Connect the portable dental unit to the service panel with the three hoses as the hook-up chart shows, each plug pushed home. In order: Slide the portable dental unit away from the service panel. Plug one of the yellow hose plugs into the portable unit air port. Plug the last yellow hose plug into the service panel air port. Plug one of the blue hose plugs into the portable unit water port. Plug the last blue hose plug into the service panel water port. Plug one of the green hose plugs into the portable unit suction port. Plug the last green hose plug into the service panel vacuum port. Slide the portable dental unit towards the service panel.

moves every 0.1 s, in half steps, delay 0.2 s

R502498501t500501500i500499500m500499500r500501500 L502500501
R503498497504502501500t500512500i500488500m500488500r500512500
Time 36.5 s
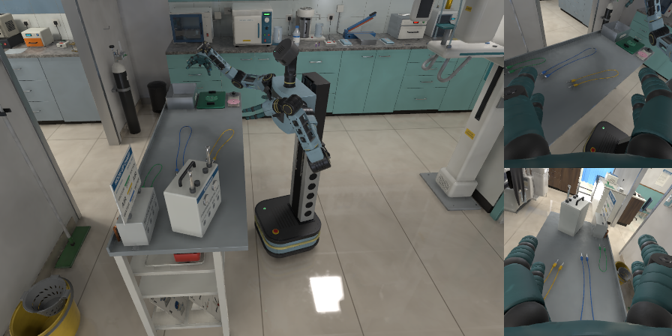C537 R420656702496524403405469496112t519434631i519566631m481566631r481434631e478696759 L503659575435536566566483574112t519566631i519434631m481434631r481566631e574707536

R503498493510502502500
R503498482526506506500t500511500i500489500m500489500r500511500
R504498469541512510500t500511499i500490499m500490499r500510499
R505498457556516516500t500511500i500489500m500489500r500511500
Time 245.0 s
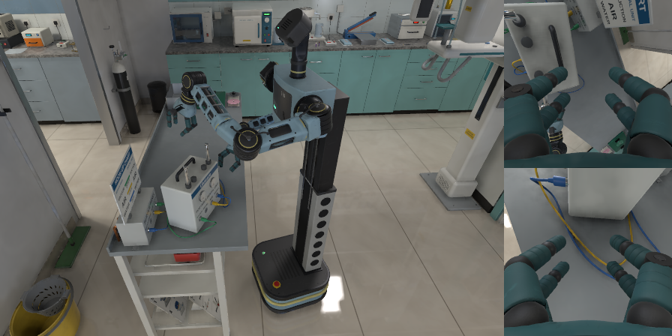C537 R465743579460567437409481538050t519467631i519533631m481533631r481467631e558685635 L424652523457589512421456543048t519532632i519468631m481468631r481532631e495641469

L499484497501500509500
L500488500
L502494501
hold
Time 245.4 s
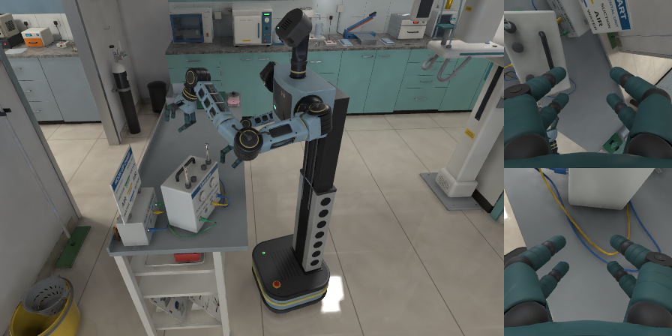C537 R466742582460569440409481537050t519467631i519533631m481533631r481467631e559684636 L423649523450586511424451542049t519533632i519467631m481467631r481533631e495641468

hold
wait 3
R498500499
hold
hold
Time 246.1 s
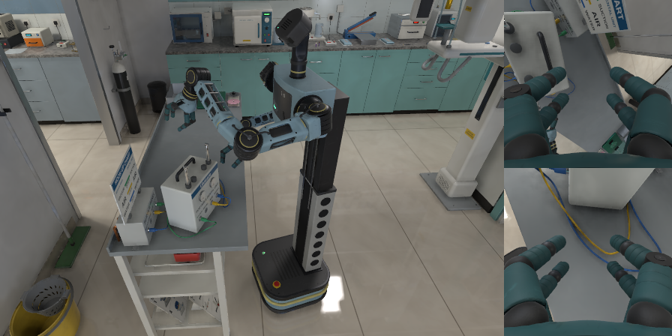C537 R466742582460569440409481537050t519467631i519533631m481533631r481467631e559684636 L423648523450586512424450542049t519533632i519467631m481467631r481533631e495640468

hold
hold
hold
hold
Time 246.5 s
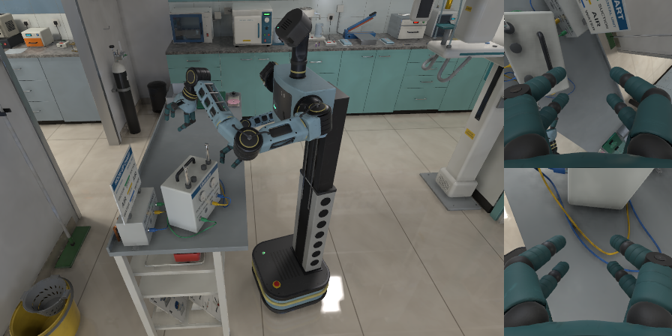C537 R466742582460569440409481537050t519467631i519533631m481533631r481467631e559684636 L423648523450586512424450542049t519533632i519467631m481467631r481533631e495640468

hold
hold
hold
hold
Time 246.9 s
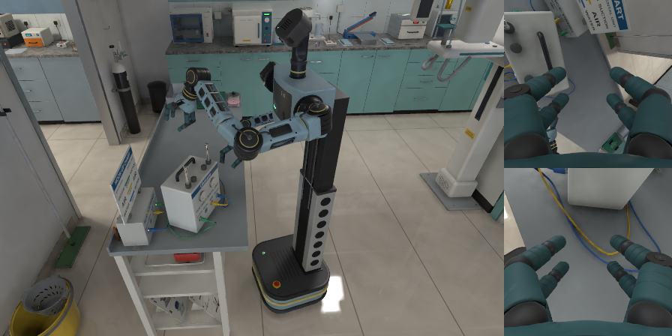C537 R466742582460569440409481537050t519467631i519533631m481533631r481467631e559684636 L423648523450586512424450542049t519533632i519467631m481467631r481533631e495640468

hold
hold
hold
hold
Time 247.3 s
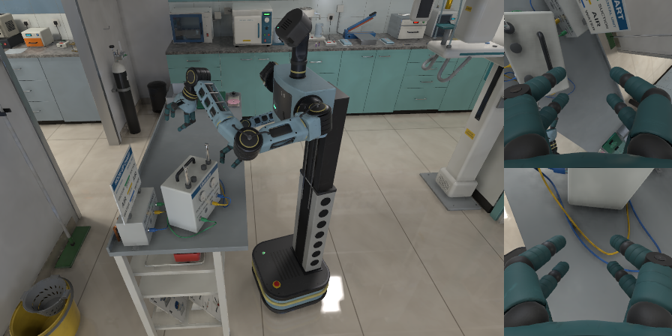C537 R466742582460569440409481537050t519467631i519533631m481533631r481467631e559684636 L423648523450586512424450542049t519533632i519467631m481467631r481533631e495640468

done
